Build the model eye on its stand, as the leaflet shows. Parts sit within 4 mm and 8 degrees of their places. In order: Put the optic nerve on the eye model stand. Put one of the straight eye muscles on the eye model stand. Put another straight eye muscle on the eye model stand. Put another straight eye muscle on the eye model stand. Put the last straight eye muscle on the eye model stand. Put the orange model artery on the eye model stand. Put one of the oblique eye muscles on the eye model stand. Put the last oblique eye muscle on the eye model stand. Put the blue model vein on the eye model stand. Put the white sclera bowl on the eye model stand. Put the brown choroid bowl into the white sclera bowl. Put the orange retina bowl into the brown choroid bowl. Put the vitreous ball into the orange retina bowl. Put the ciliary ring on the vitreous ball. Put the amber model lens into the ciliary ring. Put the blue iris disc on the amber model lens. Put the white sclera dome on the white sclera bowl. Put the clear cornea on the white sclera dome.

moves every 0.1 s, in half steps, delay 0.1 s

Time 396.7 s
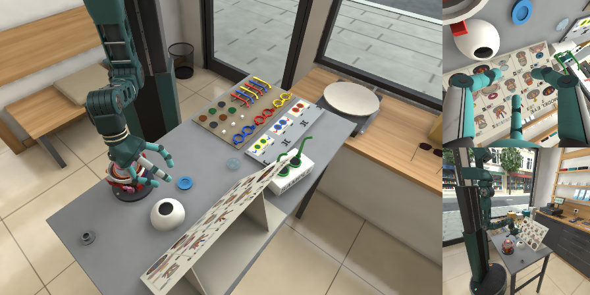C549 R464653360569572488569440540060t500462652i533519652m467519652e425623436

R529538530477438536500
R523540529479438535500
R519540526480436533500
R518540526482436533500
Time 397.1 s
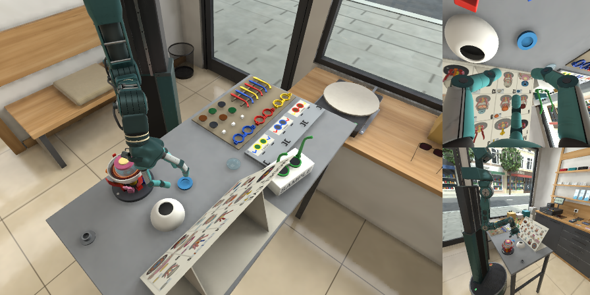C549 R469663368546589504549470582060t500462652i533519652m467519652e422623436

R513540527482436533500
R511538527482436533500
R509536526482436533500
R508530522482442531500
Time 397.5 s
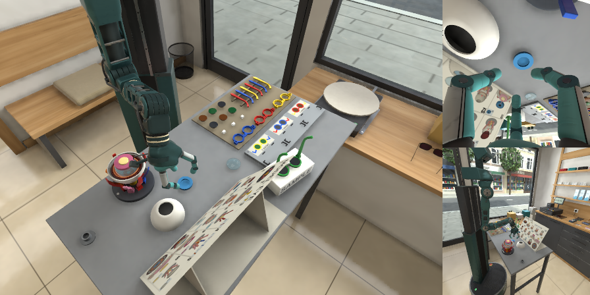C549 R471672373518598507510491599060t500462652i533519652m467519652e419623436

R507528518485450528500
R506530513488462520500
R502530509492474513500
R501518504497486506500
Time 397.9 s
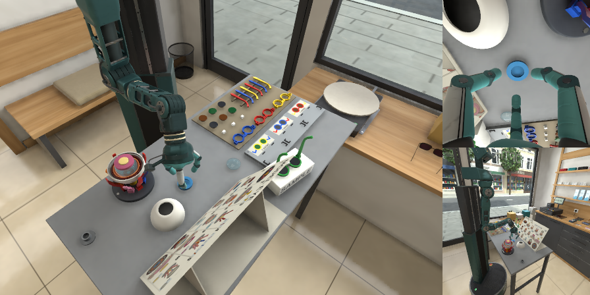C549 R472677376501600501482499598060t500462652i533519652m467519652e417622435

R502506502
hold
R500500500500502500500
hold
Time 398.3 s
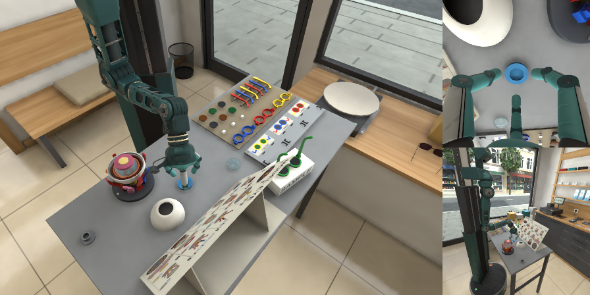C549 R472679376500600500478500598060t500462652i533519652m467519652e417622435

hold
R498508502
R498514502
R498518500
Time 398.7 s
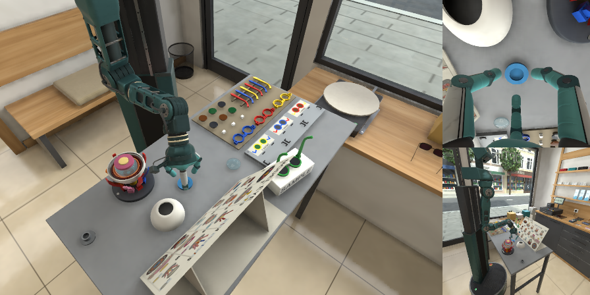C549 R472681376500600500479500598060t500462652i533519652m467519652e417622435

R500518500
R500518500
R500514500
R500510500
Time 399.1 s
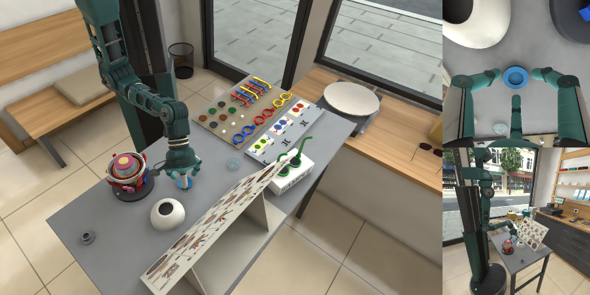C549 R472684376500600500479500598060t500462652i533519652m467519652e417622435

R500506500
hold
hold
hold
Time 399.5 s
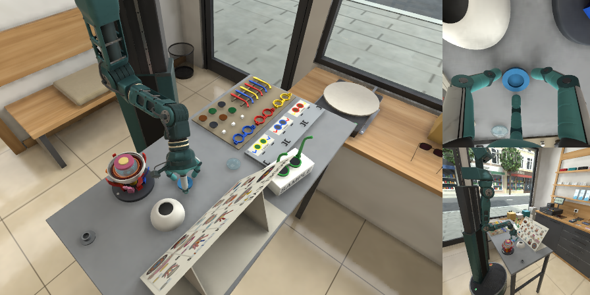C549 R472685376500600500479500598060t500462652i533519652m467519652e417622435

Rt500505500i496498500m504498500
hold
Rt500505500i496498500m504498500
Rt500505500i496498500m504498500
Rt500505500i496498500m504498500
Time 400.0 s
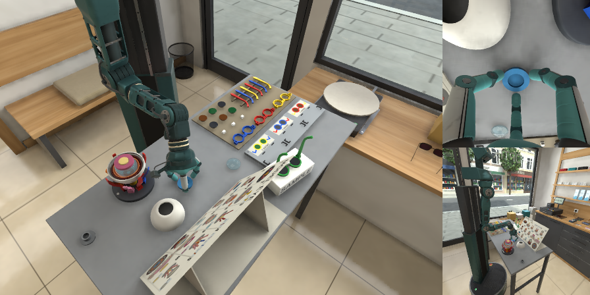C549 R472685376500600500479500598049t500468652i529517652m471517652e417622435

Rt500505500i496498500m504498500
Rt500505500i496498500m504498500
Rt500505500i496498500m504498500
Rt500505500i496498500m499500500
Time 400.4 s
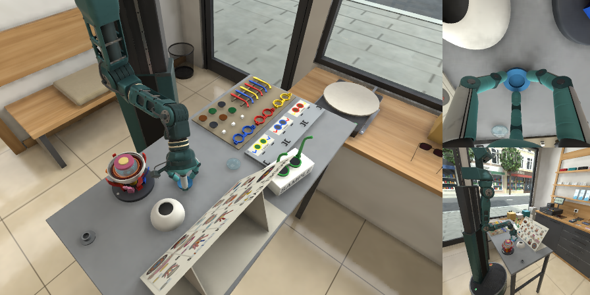C549 R472685376500600500479500598038t500475652i524514652m475514653e417622435

Rt500505500i496498500m499500500
Rt500505500i496498500
Rt500501500i499500500m501499500
Rt500503498i495497498m506497498
Rt500507497i491495496m510494497
Rt500509496i488493494m511493495
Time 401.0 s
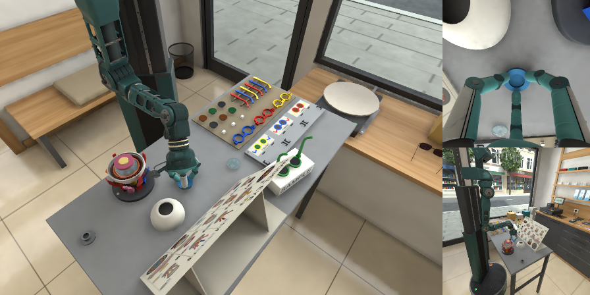C549 R472685376500600500479500598035t500478652i523513653m475514652e417622435

Ri488493495
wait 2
R500500500
R500494500
R500488500t500507497i490494496m510494496
R500482500t500506498i492495497m508495497
R500478500
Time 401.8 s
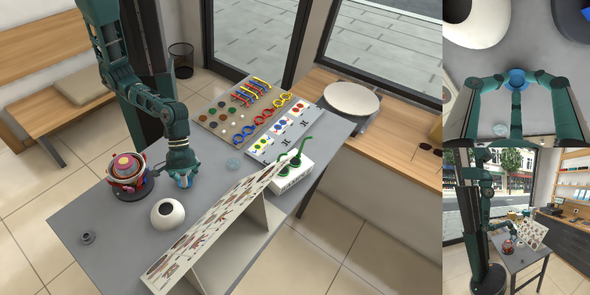C549 R472683376500600500479500598035t500478652i523513653m475514652e417622435

R500474500
R500474500
R500476500
R500484500
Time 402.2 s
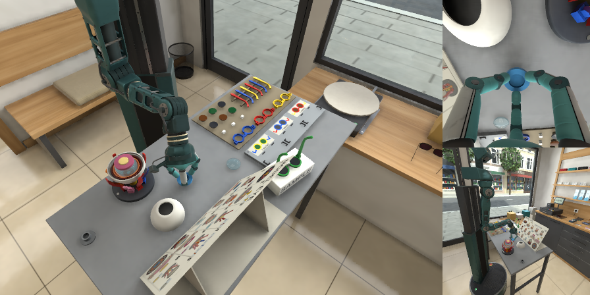C549 R472677376500600500479500598034t500478652i523513653m476514652e417622435

hold
hold
hold
R508492481500508500500
